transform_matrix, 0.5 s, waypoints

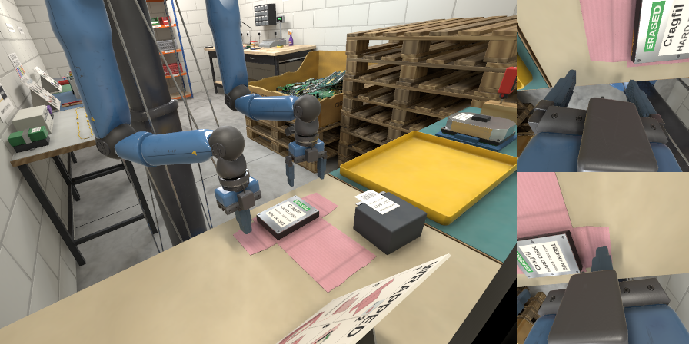R 363 -165 61, 8 -1 -100, -37 -93 -2, 0. L 400 117 56, -1 -1 -100, -64 -76 1, 94. Base. Camera 695 -548 504, -51 70 -50, 84 54 -9
right matrix: 0.924 -0.373 0.083 0.363 -0.373 -0.928 -0.008 -0.165 0.080 -0.023 -0.997 0.061; gripper: 0.000
left matrix: 0.765 -0.644 -0.011 0.400 -0.644 -0.765 -0.010 0.117 -0.002 0.015 -1.000 0.056; gripper: 0.094
base: 0.000 0.000 0.000

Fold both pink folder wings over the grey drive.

right matrix: 0.908 -0.408 0.094 0.362 -0.406 -0.913 -0.040 -0.198 0.103 -0.002 -0.995 0.029
left matrix: 0.691 -0.723 -0.007 0.399 -0.723 -0.691 0.001 0.103 -0.005 0.004 -1.000 0.029
